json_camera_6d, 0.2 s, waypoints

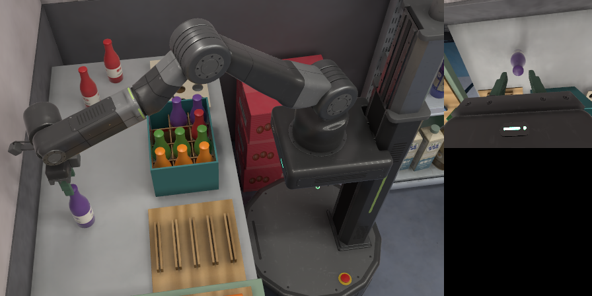R -379 84 1258, 0 61 80, -14 -79 60, 46. Base. Camera 1238, 0 -61 -79
{"arm": {"position": [-0.379, 0.084, 1.258], "rotation": [-0.991, 0.109, -0.081, -0.136, -0.788, 0.600], "gripper": 0.046}, "base": [0.000, 0.000, 0.000]}

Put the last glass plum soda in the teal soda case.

{"arm": {"position": [-0.380, 0.094, 1.272], "rotation": [-0.989, 0.116, -0.086, -0.145, -0.787, 0.599], "gripper": 0.046}, "base": [0.000, 0.000, 0.000]}
